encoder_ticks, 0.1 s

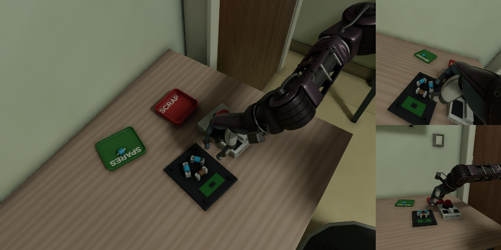R joints 79 34 -89 106 37 -73 115, 574 -36 82, 21 41 -89, 89 -45 0, 12, tips 13 22 105, 13 57 105, 5 36 63, -9 34 55, -18 33 50. Torso joints 589. Base. Camera 493 296 664, 22 -53 -82, -94 -33 -4
2948,2437,1040,3252,2470,1221,3361,12,13,22,105,13,57,105,5,36,63,-9,34,55,-18,33,50,589,0,0,2048

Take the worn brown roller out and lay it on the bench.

2938,2433,1014,3240,2447,1244,3389,12,13,22,105,13,56,106,5,36,62,-9,34,55,-17,33,50,588,0,0,2048
